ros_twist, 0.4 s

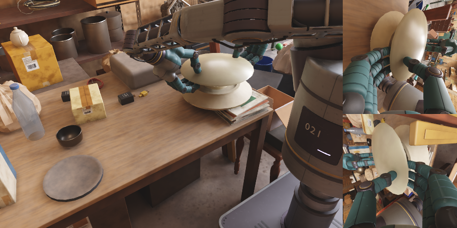R -74 -581 190, 76 1 -65, -65 1 -76, 31, tips 0 -25 230, 37 31 235, 0 34 234, -37 33 234. L 213 -567 188, -77 -7 -63, -63 -7 78, 36, tips 0 26 231, 37 -35 235, 0 -38 234, -37 -36 235. Camera 847 292 749, -41 -70 -58, -84 54 -5

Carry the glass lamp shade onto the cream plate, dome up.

right_twist: {linear: {x: -0.002, y: -0.001, z: -0.016}, angular: {x: 0.00, y: 0.00, z: 0.00}}
right_gripper: {position: 0.028}
right_thumb: {thumb_x: 0.000, thumb_y: -0.009, thumb_z: 0.002}
right_index: {index_x: 0.000, index_y: 0.021, index_z: 0.007}
right_middle: {middle_x: 0.000, middle_y: 0.012, middle_z: 0.002}
right_ring: {ring_x: 0.000, ring_y: 0.013, ring_z: 0.004}
left_twist: {linear: {x: 0.001, y: 0.000, z: -0.017}, angular: {x: 0.00, y: 0.00, z: 0.00}}
left_gripper: {position: 0.033}
left_thumb: {thumb_x: 0.000, thumb_y: 0.012, thumb_z: 0.004}
left_index: {index_x: 0.000, index_y: -0.017, index_z: 0.005}
left_middle: {middle_x: 0.000, middle_y: -0.014, middle_z: 0.004}
left_ring: {ring_x: 0.000, ring_y: -0.017, ring_z: 0.005}
